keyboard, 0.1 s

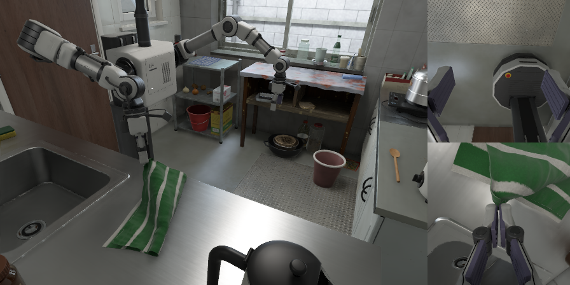R -216 464 702, 11 96 -25, 31 -28 -91, 1. L 329 536 1301, 0 100 0, -48 0 -88, 96. Camera 582, 0 50 87, 100 -1 0

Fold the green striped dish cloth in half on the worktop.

R> d2 f7 w3 k1 q1 l1 x1
